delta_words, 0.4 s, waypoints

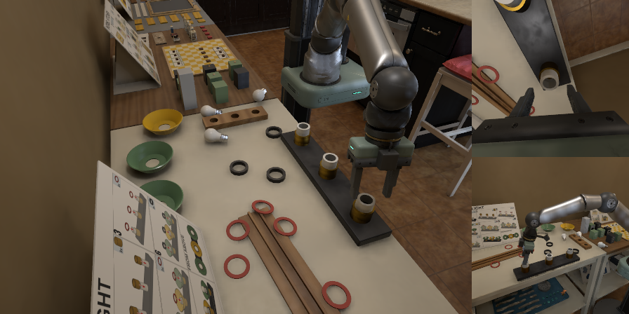R 272 496 452, -1 97 -22, 100 2 3, 60. Base. Camera 1424, -2 65 76, 100 3 0

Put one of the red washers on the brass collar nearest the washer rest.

R right 20 up 18 near 52 tipnear 5 ccw 32 tipleft 14
